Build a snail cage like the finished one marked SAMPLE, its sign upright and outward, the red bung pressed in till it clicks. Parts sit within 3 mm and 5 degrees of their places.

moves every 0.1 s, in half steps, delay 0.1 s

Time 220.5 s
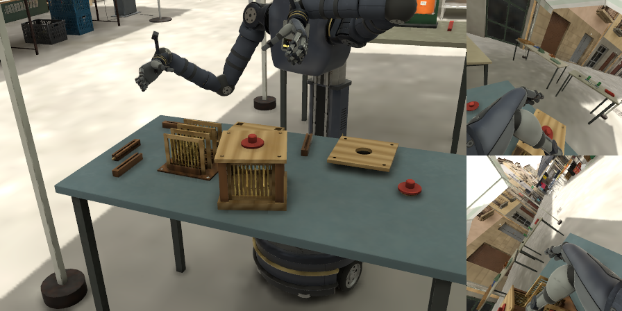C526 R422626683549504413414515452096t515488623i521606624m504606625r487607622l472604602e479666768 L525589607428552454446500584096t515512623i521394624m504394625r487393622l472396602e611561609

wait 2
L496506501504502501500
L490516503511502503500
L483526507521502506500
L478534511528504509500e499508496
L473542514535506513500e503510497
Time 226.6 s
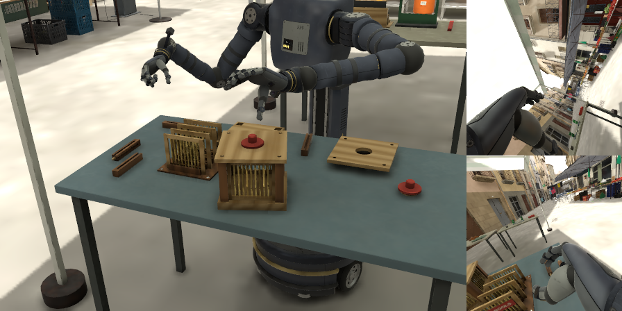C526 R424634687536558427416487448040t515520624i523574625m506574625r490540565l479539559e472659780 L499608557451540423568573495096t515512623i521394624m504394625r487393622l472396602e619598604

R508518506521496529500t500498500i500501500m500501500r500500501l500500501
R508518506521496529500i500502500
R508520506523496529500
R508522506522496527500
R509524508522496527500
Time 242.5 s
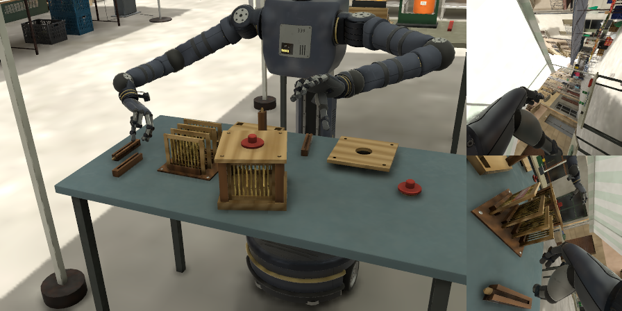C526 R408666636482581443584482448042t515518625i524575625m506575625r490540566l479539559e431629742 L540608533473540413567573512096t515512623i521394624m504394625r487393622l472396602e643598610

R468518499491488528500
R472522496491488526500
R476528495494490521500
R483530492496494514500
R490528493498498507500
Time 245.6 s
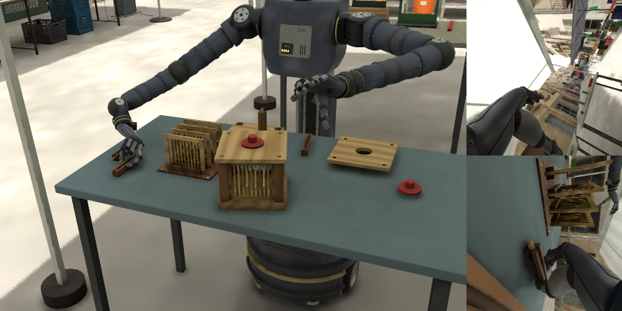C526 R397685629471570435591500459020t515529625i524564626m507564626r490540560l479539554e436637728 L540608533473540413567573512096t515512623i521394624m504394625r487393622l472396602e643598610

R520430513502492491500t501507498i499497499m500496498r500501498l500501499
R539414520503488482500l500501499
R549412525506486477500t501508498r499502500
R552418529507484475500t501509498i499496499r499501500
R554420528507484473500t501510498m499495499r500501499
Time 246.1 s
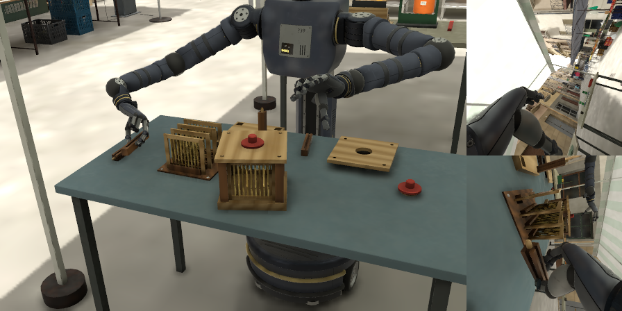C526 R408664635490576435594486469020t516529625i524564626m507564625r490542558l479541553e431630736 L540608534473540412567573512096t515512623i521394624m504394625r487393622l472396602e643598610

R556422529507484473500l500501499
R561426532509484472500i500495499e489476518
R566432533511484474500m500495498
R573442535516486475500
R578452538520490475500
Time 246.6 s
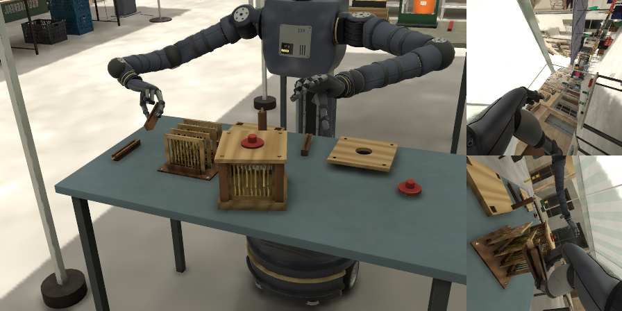C526 R427645644518581444592466480020t516529625i524564626m506564626r490542557l478542552e429624741 L540608533473540412567573512096t515512623i521394624m504394625r487393622l472396602e643598610

R582462539523492479500
R585470540524494483500
R587480541527496484500e497480532
R589486541529496485500e496478530
R589494541532498487500
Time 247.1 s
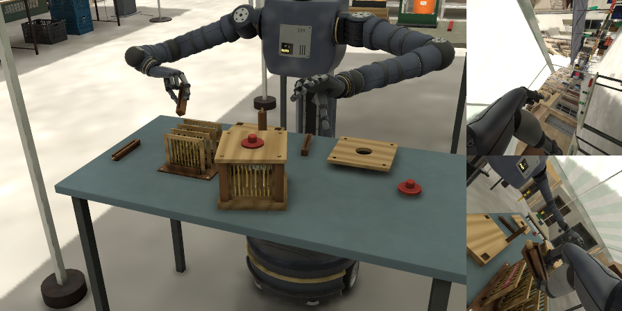C526 R451638657534588467587457474020t516529625i524564626m506564626r490542557l478542552e428619750 L540608534473540412567573512096t515512623i521394624m504394625r487393622l472396602e643598610

R589502541534500488500
R589508541535500492500
R590510538533500492500
R590512536533500492500
R590516536536498494500
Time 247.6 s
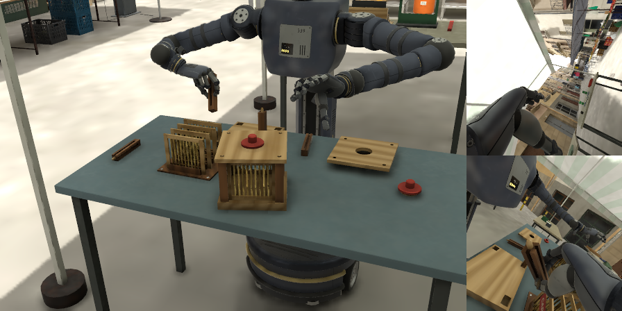C526 R476640669540591497584462461020t516529625i524564626m506564626r490542557l478542552e428618754 L540608534473540413567573512096t515512623i521394624m504394625r487393622l472396602e643598610

R591518534536498496500
R591520534535498498500t500509498i499496499m500496499
R592524531533496499500m500496498e503520466
R593528527534496501500t500510497m500495498
R592532523534494503500
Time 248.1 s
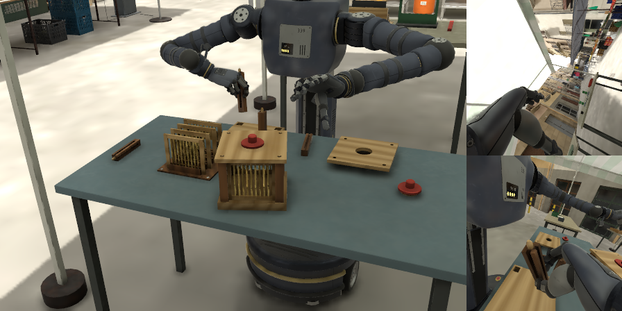C526 R502647679541587528585476453020t515529625i524564626m507564626r490542557l478542552e429624746 L540608534473540412567573512096t515512623i521394624m504394625r487393622l472396602e643597610

R591536519534492503500
R590544516533492505500
R587548514531492508500
R574546512526492505500
R559544508520494503500
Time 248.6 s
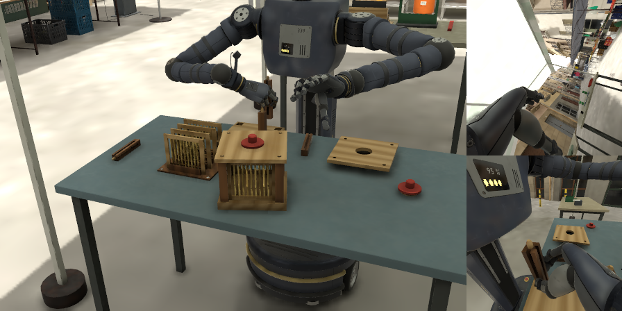C526 R526658685533575557589494455020t515530625i524564626m507564626r490542557l478542552e437637726 L540608533473540413567573512096t515512623i521394624m504394625r487393622l472396602e643597610

R535542505511498503500
R516534504505500503500
R505522503t501508498m499496498
R500510500500500500500t501507499m499496499l501500501
Rr500500501l501499501
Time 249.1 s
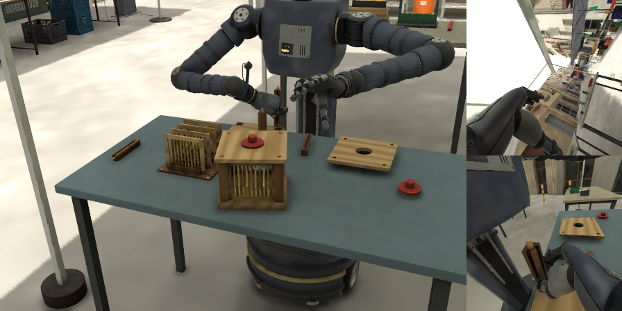C526 R531666686531572562590498456020t515529625i524564626m506564625r490542557l478542552e440642724 L540608534473540412567573512096t515512623i521394624m504394625r487393622l472396602e643597610

hold
Ri500497499l500499501
hold
hold
R500504500502502499500
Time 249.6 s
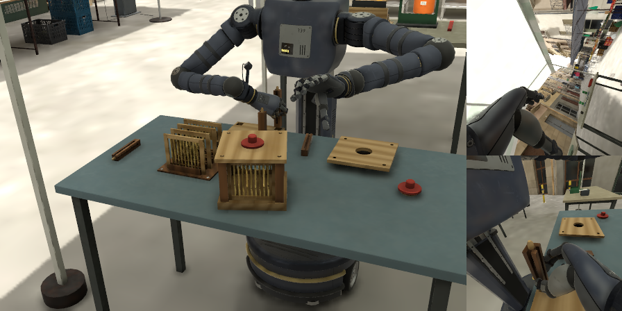C526 R531666686531572561590498456020t515529625i524564626m506564626r490542558l478540553e440642724 L540608533473540413567573512096t515512623i521394624m504394625r487393622l472396602e643598610

R502508499504502499500
R502510501504502499500
R501510502
R500510500
R500510500
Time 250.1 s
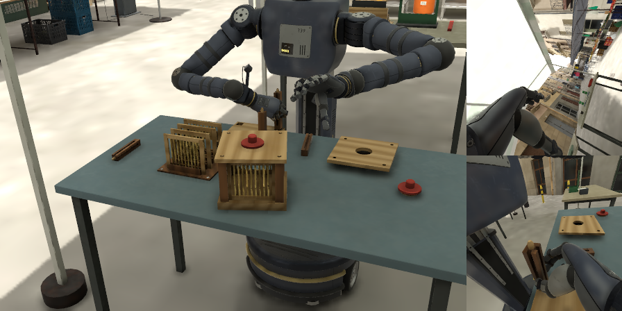C526 R531669686533571563589499455020t515529625i524564626m506564626r490542558l478540553e441643724 L540608533473540413567573512096t515512623i521394624m504394625r487393622l472396602e643598610

R500510500
R500512500
R500510500
R500510500
R500510500
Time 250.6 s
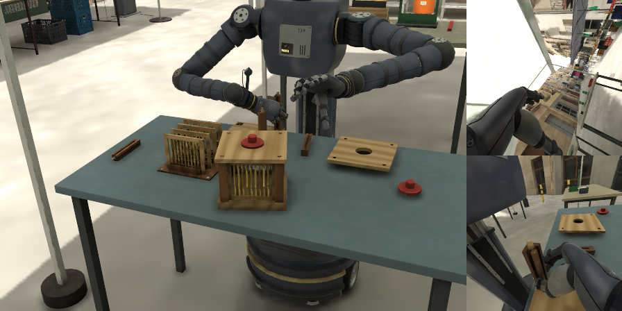C526 R531672686533571563589499455020t515529625i524564626m506564626r490542558l478540553e442644725 L540608533473540413567573512096t515512623i521394624m504394625r487393622l472396602e643598610

R500510500
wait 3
R500498500t500504499i500498499m500498499
Rt501500500i500499500m500499500
R501498502t500498500i500502500m500502500
Rt500497500i500503500m500503500
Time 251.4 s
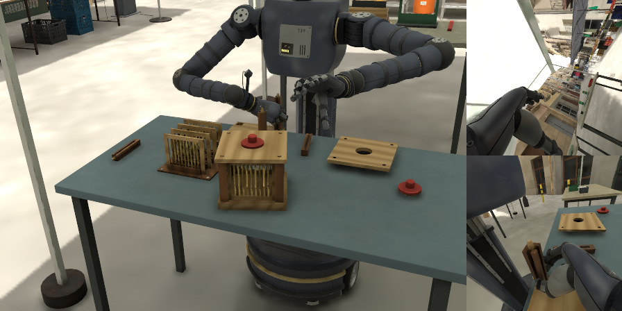C526 R531673686533571563589499455022t516528625i524565626m506565626r490542558l478540553e442644725 L540608533473540413567573512096t515512623i521394624m504394625r487393622l472396602e643598610

R500498500t500497500i500504500m500504500
R498496499t500493500i500507500m500507500r500500502l500500502
R493482490500502500500t500492500i500508500m500508500r500499504
R488464479501504502500t500494499r500499504
R483444472505514509500r500499504l500500502
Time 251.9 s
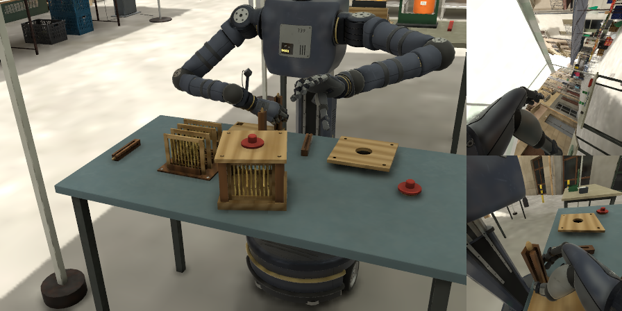C526 R530670684533571562589499454039t516520625i524574626m506574626r490541561l478540555e441643724 L540608534473540413567573512096t515512623i521394624m504394625r487393622l472396602e643598610

R481430470508524514500r500499503e474456481
R483434478509528518500t499500500l500500502
R488444487511530518500m500500499r500500502l500500502
R486452489511530518500
R481458491509530518500l501499502
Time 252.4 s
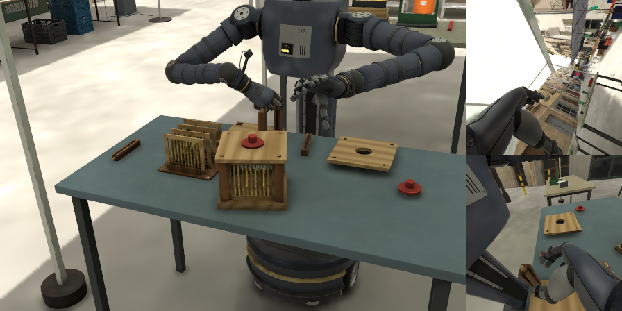C526 R526653678538571560574516435042t515518624i524575626m506575625r490540566l478540558e434631721 L540608533473540412567573512096t515512623i521394624m504394625r487393622l472396602e643598610

R472464491509530518500
R464470490509530518500
R453474489509530518500
R443478490509530518500
R433482486509530518500
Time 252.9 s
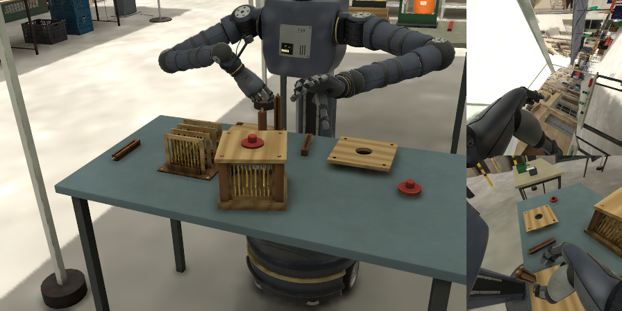C526 R516644675541573554548533419042t515518624i524575626m506575625r490541566l479539559e429621725 L540608533473540413567573512096t515512623i521394624m504394625r487393622l472396602e643598610

R425488486510530520500
R418490484508530521500
R414492483508528521500
R408496483508528519500
R401498483508530519500
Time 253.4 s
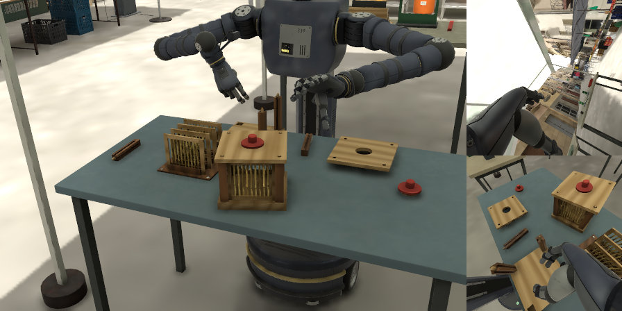C526 R494641670542577548516546413042t515518624i524575626m506575625r490541566l479539559e425611735 L540608533473540413567573512096t515512623i521394624m504394625r487393622l472396602e643598610

R399498483510530520500
R397498482508530521500
R399500482508528521500
R399502482508528521500
R401502483508530521500
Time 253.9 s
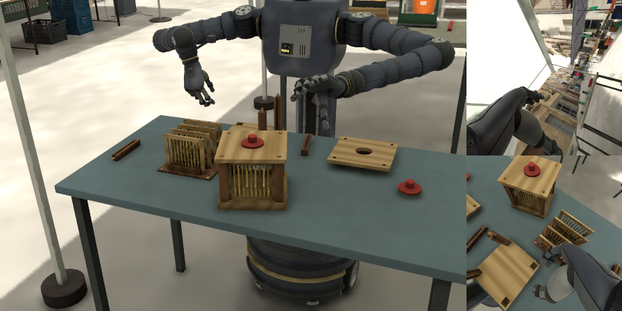C526 R465641665541581542481553417042t515518624i524575626m506575625r490541566l479539559e424607739 L540608534473540413567573512096t515512623i521394624m504394625r487393622l472396602e643598610

R406504486508530521500
R413506486508530519500
R419508486508530519500e498488492
R423508487506530519500
R428510490506532519500
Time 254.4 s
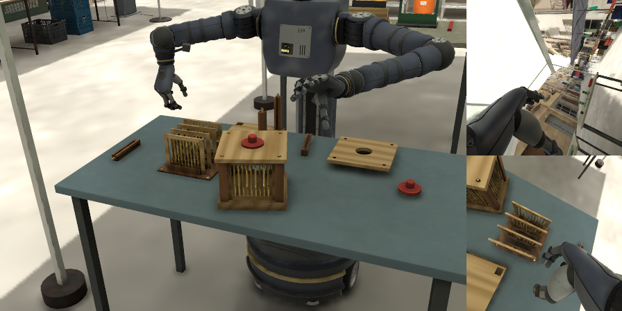C526 R440643660538585537449552432042t515518624i524575626m506575625r490541566l479539559e423604738 L540608533473540413567573512096t515512623i521394624m504394625r487393622l472396602e643598610

R433514490506532519500
R435514492506530519500
R440514493506530519500
R444518493506532519500
R449518496505532517500
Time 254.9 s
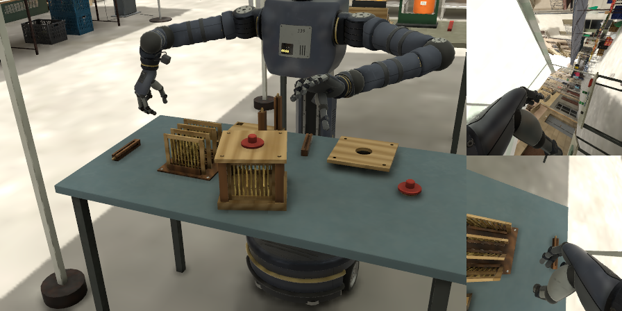C526 R421647658533589531423544454042t515518624i524575626m506575625r490541566l479539559e424604734 L540608534473540413567573512096t515512623i521394624m504394625r487393622l472396602e643598610

R451518497505532517500
R455520496505532517500
R457522496505532517500
R460524497506532519500
R460524499506532519500
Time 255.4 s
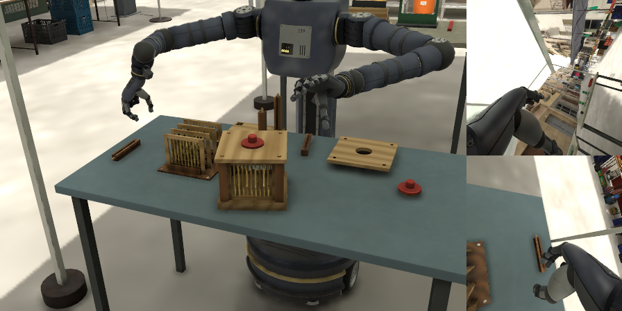C526 R408653656527593526407532483042t515518624i524575626m506575625r490541566l479539559e424606728 L540608533473540413567573512096t515512623i521394624m504394625r487393622l472396602e643598610

R462524499505532517500
R462526499505532517500
R464528498505530517500
R465530500505532517500e508506469
R463532500505532517500
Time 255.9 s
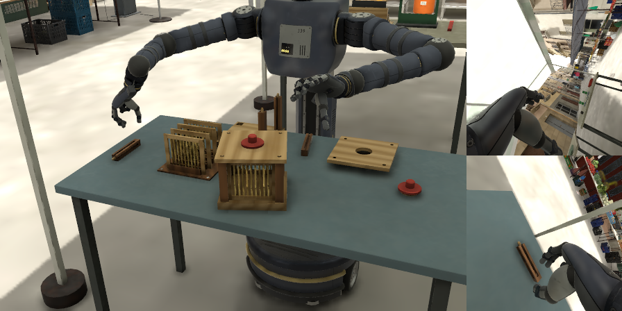C526 R397660656519595523402516514042t515518624i524575626m506575625r490541566l479539559e426609720 L540608533473540413567573512096t515512623i521394624m504394625r487393622l472396602e643598610

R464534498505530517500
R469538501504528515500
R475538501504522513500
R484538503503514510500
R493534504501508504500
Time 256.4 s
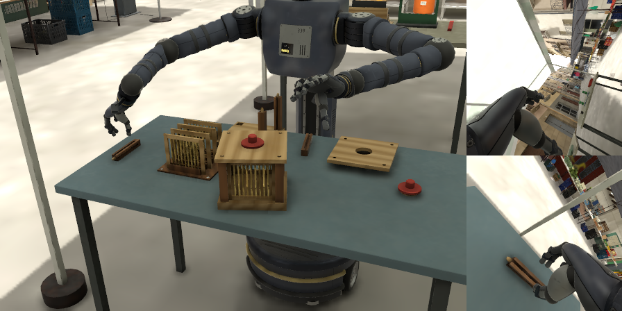C526 R388670656511597524408501539042t515518624i524575626m506575625r490541566l479539559e430613711 L540608533473540413567573512096t515512623i521394624m504394625r487393622l472396602e643598610

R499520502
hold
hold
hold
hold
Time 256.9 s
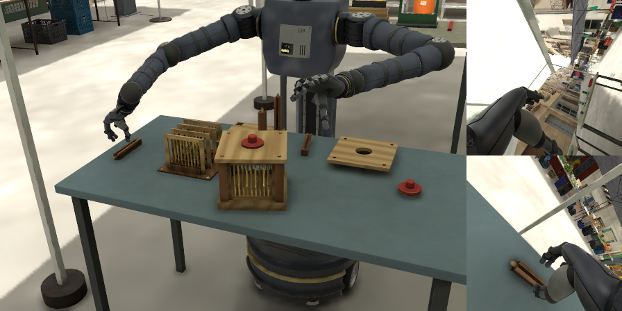C526 R388674656511597523409501541042t515518624i524575626m506575625r490541566l479539559e430614711 L540608533473540413567573512096t515512623i521394624m504394625r487393622l472396602e643598610

hold
hold
R506500513501500502500
R512500528
R519502544
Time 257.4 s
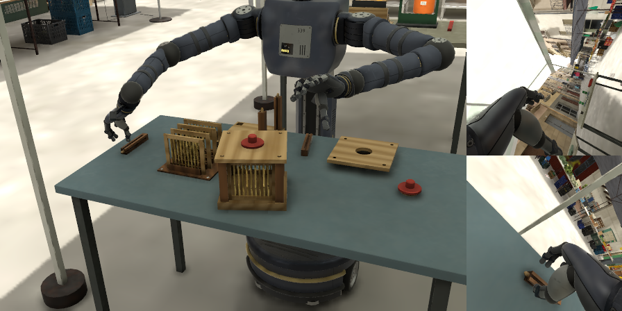C526 R389674658510597524409500541042t515518624i524575626m506575625r490541566l479539559e429615714 L540608533473540413567573512096t515512623i521394624m504394625r487393622l472396602e643598610

R524508553
R522524548
R516540533t500504500i499495500m500496500e497506532
R509546518t500505500i499494500
R503542510500500500500t500505500i500494500m500496500
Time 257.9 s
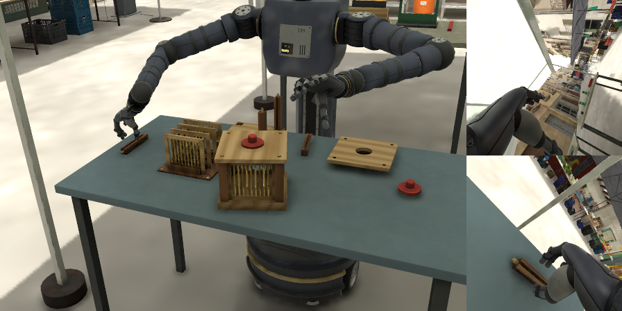C526 R394680669510597524409500541038t515520624i524572626m506573625r490541566l479539559e427617725 L540608534473540412567573512096t515512623i521394624m504394625r487393622l472396602e643597610

R501534504t500505500i500494500m500496500
R501522502t500504500i500494500m500496500
R501510502t500505500i500494500m500496501
Rt500505500i500494500m500496501
Rt500505500i500493500m500495500
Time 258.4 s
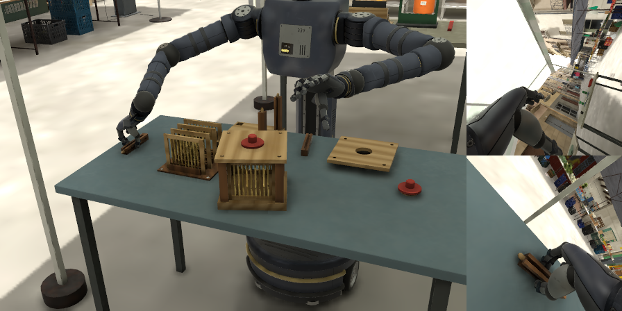C526 R394687670510597524409500541023t515527625i524564626m506567626r490541566l479539559e428619725 L540608534473540413567573512096t515512623i521394624m504394625r487393622l472396602e643597610

Rt500500499i500499499m500494499
Rm500494500
Rt501506499i499495499m500499500
Rt501512498i499492499m500499499r500500498l500500499
Rt501513498m500498498r500500497l500500497
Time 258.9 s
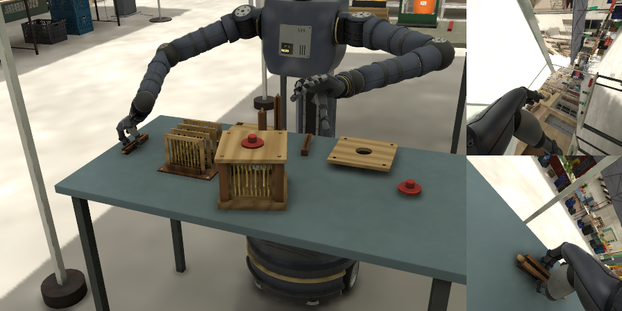C526 R394687670510597524409500541020t515527625i524561626m506562626r490541566l479539559e428619725 L540608533473540413567573512096t515512623i521394624m504394625r487393622l472396602e643597610

hold
Rt501510498i499492498r500500497l501500497
R500498500r500500497
R504482499496500501500l501501498
R510462497490500503500r499500497l500500498
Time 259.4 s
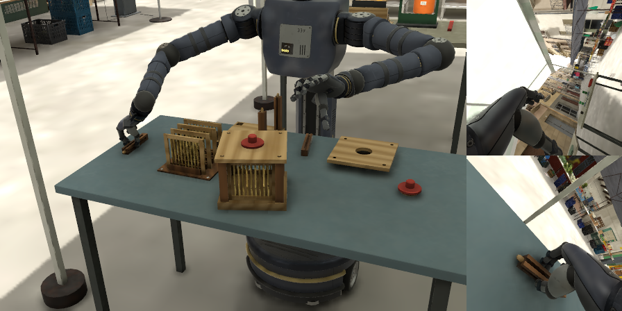C526 R394686670510597523409500541019t514528625i524561627m506563625r491540561l479539555e428618726 L540608533473540413567573512096t515512623i521394624m504394625r487393622l472396602e643598610

R520456496481500506500
R530458495473500506500t502510498r500501497l500501498
R534464494469500507500
R533470492467500508500
R533476492466500506500r499501499l500501499
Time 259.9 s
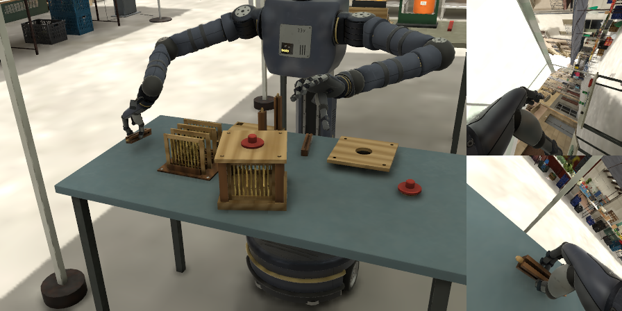C526 R401675668504600500409504541019t514528625i524561627m506563625r490541558l479541552e426614739 L540608534473540412567573512096t515512623i521394624m504394625r487393622l472396602e643597610

R533480492466500506500
R536482494467502508500
R535482492467502508500e500486537
R533484492469500507500
R531484493469500507500
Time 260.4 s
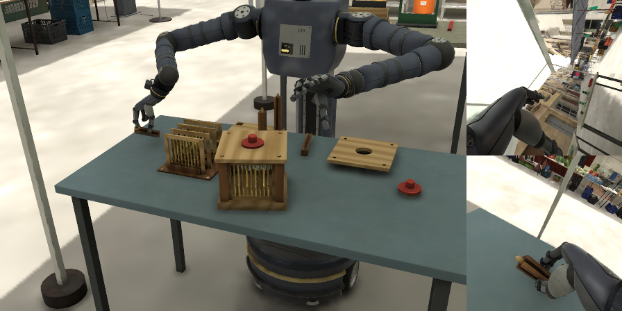C526 R410670664497595468408510539019t514528625i525561627m506563625r490542557l478542551e426611750 L540608534473540413567573512096t515512623i521394624m504394625r487393622l472396602e643598610

R527486494473500506500t503511498i498492497r500501499
R522490496480500504500
R512496497490500501500
hold
R500500500
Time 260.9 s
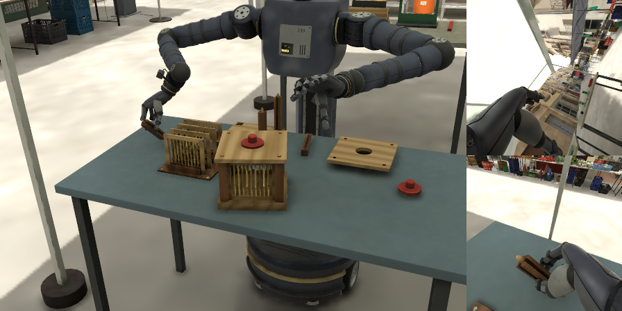C526 R416667662493587452408514537019t515528625i524561626m506563625r490543556l478542551e426611754 L540608534473540413567573512096t515512623i521394624m504394625r487393622l472396602e643598610

hold
B499500500
B492500500
B478500500
R503496503498500501500 B463500499
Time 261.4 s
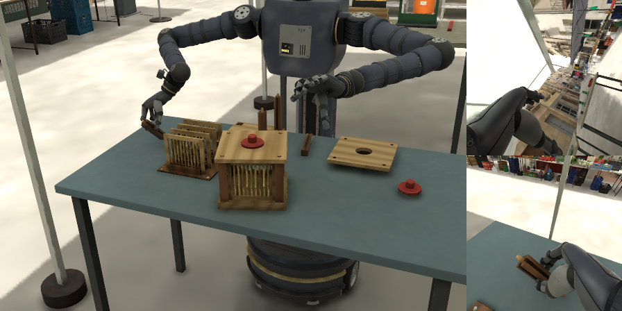C526 R416668664494588452408514537019t515528625i524561626m506563625r490543556l478542551e428611758 L541609535473540413567573513096t515512623i521394624m504394625r487393622l472396602e646598614

B452500499
B446500499
B445500499
B449500499
B458500499
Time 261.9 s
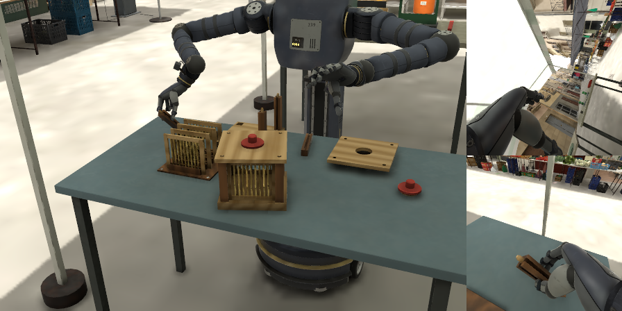C526 R431667689493587451408514537019t515528625i524561626m506563625r490543556l478542551e443611783 L555608560473540412567573512096t515512623i521394624m504394625r487393622l472396602e659598638

B471500500
B487500500
R496504495
hold
hold
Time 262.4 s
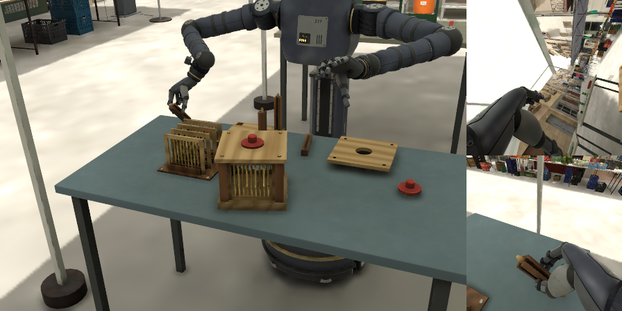C526 R435667698493587451408514537019t515528625i524561626m506563625r490543556l478542551e446611790 L559608569472540413567573512096t515512623i521394624m504394625r487393622l472396602e663598645

hold
hold
hold
hold
Rt503511497m500498499
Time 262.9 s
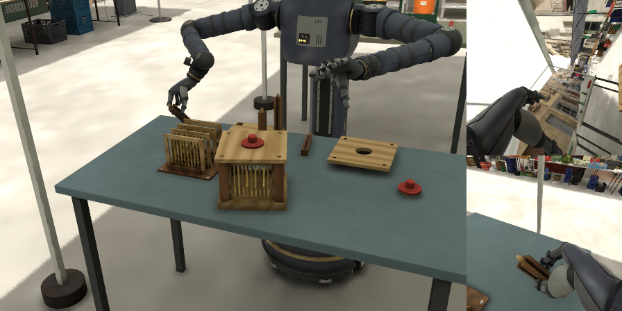C526 R435667698493587451408514537019t515528625i524561626m506563625r490543556l478542551e446611789 L560608569473540413567573512096t515512623i521394624m504394625r487393622l472396602e663598645

hold
hold
R506498498494500502500
R513498494487500506500
R522496491479502508500
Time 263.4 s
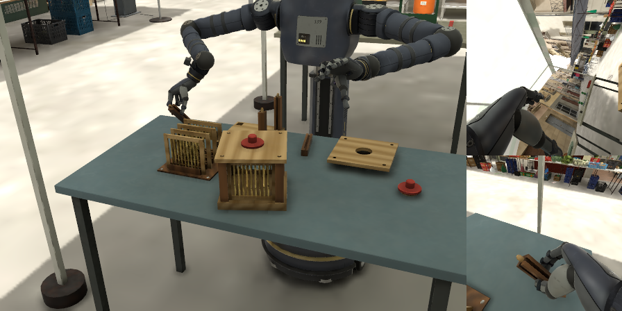C526 R436667697493585448408514537019t515528625i524561626m506563625r490543556l478542551e447611790 L560608569473540413567573512096t515512623i521394624m504394625r487393622l472396602e663598645

R530494487471504508500
R532494487467502509500
R533494486468502511500
R533492484468504511500
R534492482468502511500e510536497
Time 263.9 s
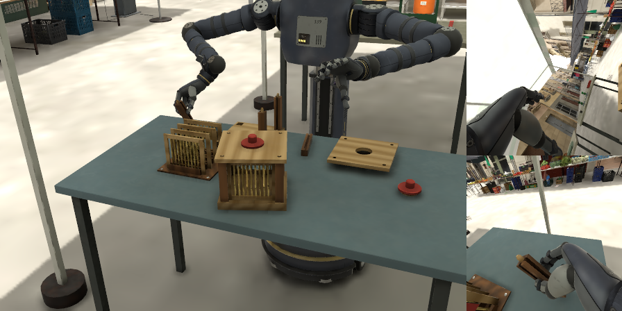C526 R444665693484567427408515535019t515528625i524561626m506563625r490543556l478542551e448615791 L560608569473540413567573512096t515512623i521394624m504394625r487393622l472396602e663598645

R538492481468502511500e524568503
R540492480468502511500e540592507
R538492481468504511500e550598506
R539492478468506513500e558598500
R548490471468506513500e564596485
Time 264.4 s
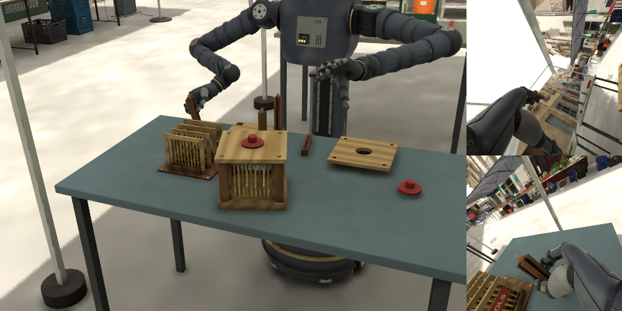C526 R454661687476540412407516533019t515528625i524561626m506563625r490543556l478542551e459639792 L559608569473540413567573512096t515512623i521394624m504394625r487393622l472396602e663598645

R556486465469506515500e569592474
R566480456480508516500e586598452
R575476449494510514500e605602432
R573484450505510511500e608586427
R562496455512510507500e592558430
